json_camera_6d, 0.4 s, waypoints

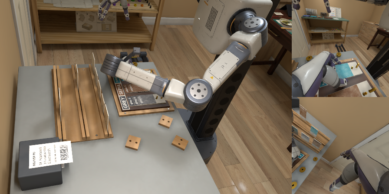R -137 -350 1153, -17 73 67, -94 8 -33, 96, tips 15 -12 123, 21 106 124, 4 106 125, -13 107 122, -28 104 102. L -41 -103 1160, 51 47 72, 28 70 -66, 33, tips 16 -13 125, 15 -78 125, 6 -44 67, -10 -42 59, -21 -41 53. Camera 731, 17 -73 -67
{"right": {"position": [-0.137, -0.350, 1.153], "rotation": [0.294, 0.683, -0.668, -0.941, 0.083, -0.329], "gripper": 0.096, "thumb": [0.015, -0.012, 0.123], "index": [0.021, 0.106, 0.124], "middle": [0.004, 0.106, 0.125], "ring": [-0.013, 0.107, 0.122], "little": [-0.028, 0.104, 0.102]}, "left": {"position": [-0.041, -0.103, 1.160], "rotation": [0.813, -0.540, -0.219, 0.284, 0.695, -0.660], "gripper": 0.033, "thumb": [0.016, -0.013, 0.125], "index": [0.015, -0.078, 0.125], "middle": [0.006, -0.044, 0.067], "ring": [-0.010, -0.042, 0.059], "little": [-0.021, -0.041, 0.053]}}

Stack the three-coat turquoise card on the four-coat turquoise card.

{"right": {"position": [-0.138, -0.350, 1.153], "rotation": [0.294, 0.683, -0.668, -0.941, 0.083, -0.329], "gripper": 0.096, "thumb": [0.015, -0.012, 0.123], "index": [0.021, 0.106, 0.124], "middle": [0.004, 0.106, 0.125], "ring": [-0.013, 0.107, 0.122], "little": [-0.028, 0.104, 0.102]}, "left": {"position": [-0.042, -0.106, 1.155], "rotation": [0.815, -0.539, -0.213, 0.285, 0.693, -0.663], "gripper": 0.039, "thumb": [0.016, -0.008, 0.125], "index": [0.015, -0.082, 0.125], "middle": [0.006, -0.044, 0.067], "ring": [-0.010, -0.042, 0.059], "little": [-0.021, -0.041, 0.054]}}
